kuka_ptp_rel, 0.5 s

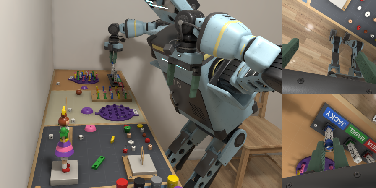R joints 106 132 -85 97 99 -83 114, 110 -720 107, 0 0 -100, -51 86 0, 16. L joints 156 60 -88 132 126 -102 76, 321 245 280, 0 0 -100, 0 -100 0, 110. Torso joints 365. Base. Camera 892 926 576, -49 -80 -35, -86 50 8

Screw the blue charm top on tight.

R: PTP_REL {A1 -0.12, A2 -0.05, A3 0.22, A4 -0.05, A5 0.06, A6 -0.15, A7 0.36}
R: GRIP(28.1)
L: PTP_REL {A1 0.01, A2 0.10, A3 0.01, A4 0.05, A5 0.01, A6 -0.01, A7 -0.04}
